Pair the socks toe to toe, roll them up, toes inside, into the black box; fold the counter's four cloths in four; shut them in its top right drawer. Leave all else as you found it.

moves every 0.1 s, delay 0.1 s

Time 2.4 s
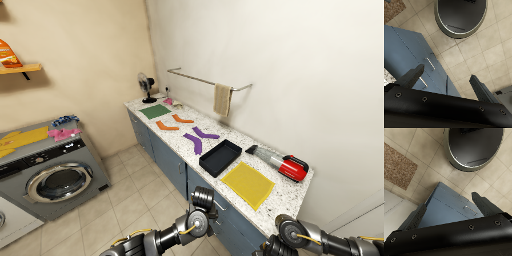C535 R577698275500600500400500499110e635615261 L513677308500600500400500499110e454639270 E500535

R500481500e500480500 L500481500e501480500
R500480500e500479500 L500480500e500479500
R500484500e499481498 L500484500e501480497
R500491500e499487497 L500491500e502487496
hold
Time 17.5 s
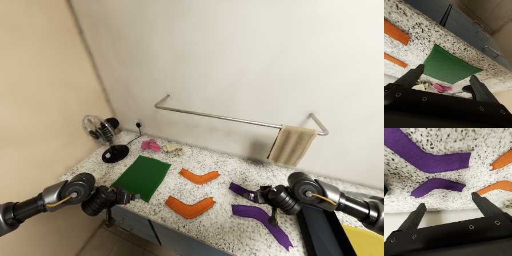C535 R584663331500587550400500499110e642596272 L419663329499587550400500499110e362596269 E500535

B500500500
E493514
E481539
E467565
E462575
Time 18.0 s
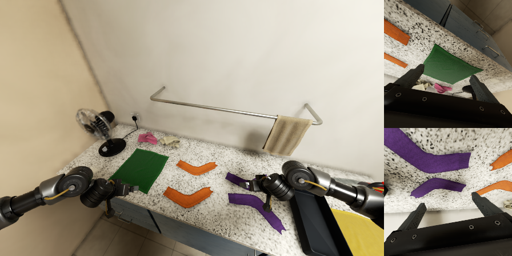C540 R579661336497587550400500494110e640594279 L415661327497587550400500495110e360593264 E497540

E469563
hold
hold
hold
hold
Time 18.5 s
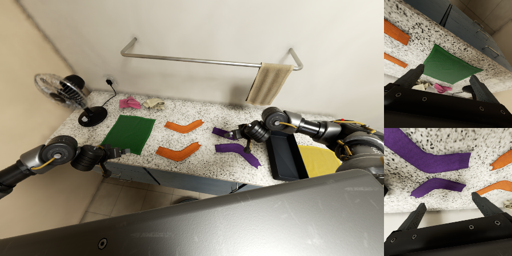C555 R565655348491587549402500482110e633588300 L403655319491587549402500482110e357588249 E490555

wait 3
R500502500 L500502500
R500509500e500509500 L500509500e500509500
R500517500e500518500 L500517500e500518500
R500524500e500523499 L500524500e500523499
R500526500e501523498 L500525501e500523498
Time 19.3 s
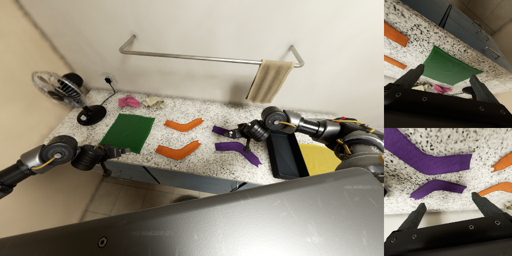C555 R565655349491587549402500482110e632588300 L403656319491587549402500482110e357588249 E490555

R500525500e500523498 L500524500e500523498
R500519499e500520500 L500519499e500520500
R500511500e500515503 L500511499e499515503
R500503500
L500500501
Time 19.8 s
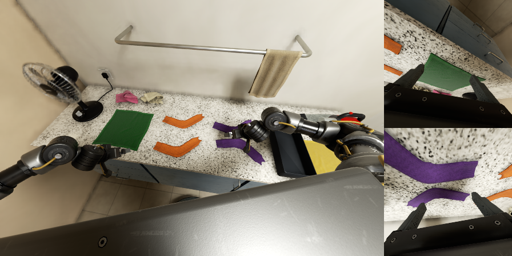C555 R565656349491587549402500482110e632588300 L403656318491587549402500482110e357588249 E490555

hold
hold
hold
R494501506500499500460 L507501509500502500460
R488501513500497500460 L514501518500504500460
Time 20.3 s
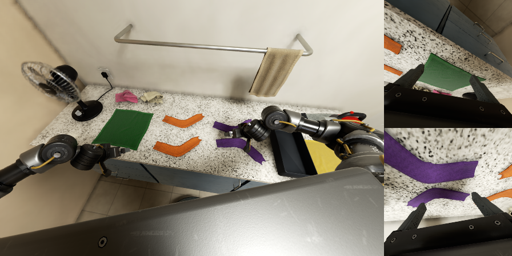C555 R565655349491587549402500482110e632588300 L403655319491587549402500482110e357588249 E490555

R484501517500496500460 L518502523500504500460
R484502517499497500460 L519502524500504500460
R483502517499497500465 L520501525501505500460
R483501518500496500500 L520500526501505500473
R481501519500496500500 L522501527500506500500
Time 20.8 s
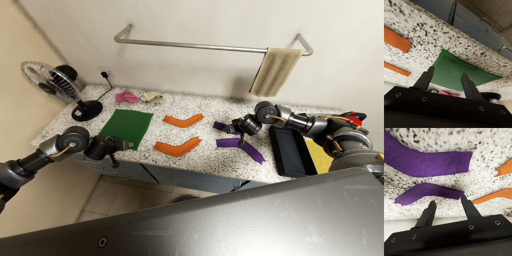C555 R557656356489587548403500476051e625590306 L412656330495586550401500490057e363592259 E490555

R480501520500496500500 L524502529500506500500
R479502522500495500500 L525502532501506500500
R478502523500495500500 L526502533501506500500
R477502523499495500500 L527501534501507500500e522501526
R475501524499495500500 L528501535501507500500e523499527
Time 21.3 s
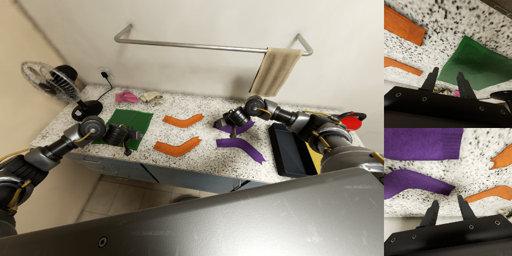C555 R546657368485587547405500468045e615593312 L424657346500586551400500501045e374596272 E490555

R476502524500495500500 L528501535501507500500
R476502524500495500500 L528502535501507500500
R477501523500495500500 L527501533500507500500
R477500523500495500500 L527501533500506500500
R479501521500495500500e476494514 L525501532501506500500
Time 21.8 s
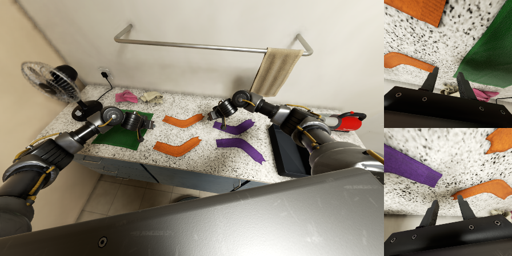C555 R533658381481588544409500459045e602593320 L439658365507586551401500514045e388595287 E490555

R479501521500496500500 L524501530501506499500
R481501519500496500500 L522501528501506500500
R481501518500496500500 L521501526501505500500
R483501518500496500500 L520501525501505500500
R485501516500497500500 L519501523501504500500
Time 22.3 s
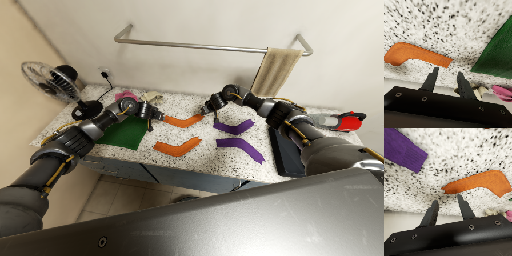C555 R522659392477588541412500452045e589591327 L451659381513585551403500524045e402593298 E490555

R485501515500497500500 L518500522501504500500
R486501514500497499500 L516500519500504500500
R491500508 L510500512
hold
L500499500501500500500
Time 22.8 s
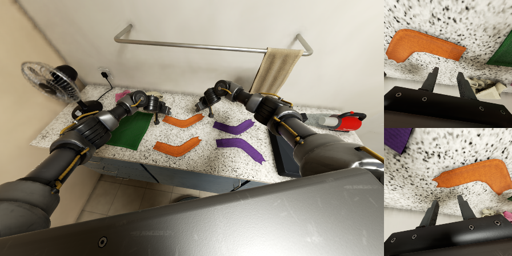C555 R515659399476588540415500447045e578588330 L460659392516585550405500531045e416589304 E490555

hold
R500500500
hold
R500501500 L500501500
R500505499500499500500 L500506500499501500500
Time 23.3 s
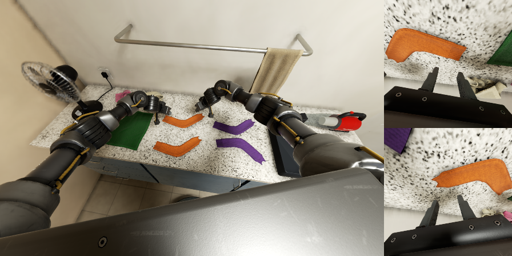C555 R515659399476588540415500447045e578588330 L460659392516585551405500531045e415589304 E490555

R499511499 L500511500
R498515499500498500500 L501515501499501500500
R498517499500498500500 L500517501499501501500
R498518498500498500500 L500519501498502501500
R498519498500498501500 L500519501
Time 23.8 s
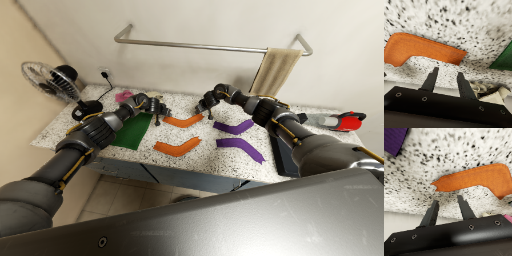C555 R514666399475588539416500445045e576592329 L460666392517586548406500533045e421591305 E490555

R499519499500498500500 L500518501499501500500
R500518499 L500518500
R500515499 L500515500
R500513499 L500513499
R500507500 L500507500
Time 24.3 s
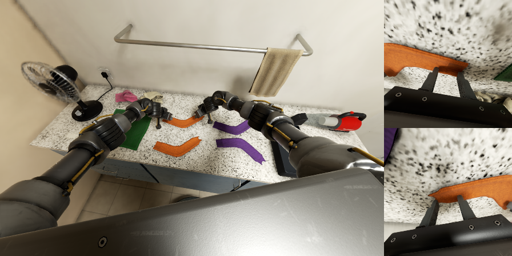C555 R514676398474589538418500443045e572595327 L460676393518587547406500535045e429592305 E490555

R500502500
hold
hold
R500501500 L500502500
R500502500
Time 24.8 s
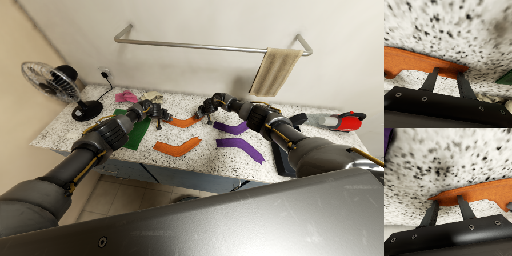C555 R514677398474589538418500443045e572595327 L460677393517587547406500534045e430592305 E490555

L500502499
hold
hold
hold
R499502500500500500497 L501502499500500500497
R498502499 L503502499
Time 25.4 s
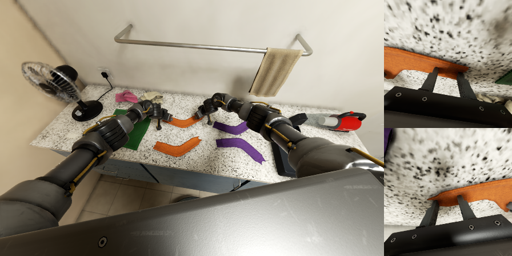C555 R514677398474588539418500443045e572596327 L460677393517586547406500534045e430593306 E490555

R497501498 L503502499
R497502498 L503502499499500500497
R497502498 L503502498
R497502498500500500497 L504502498500500500497
R497502498 L503502498
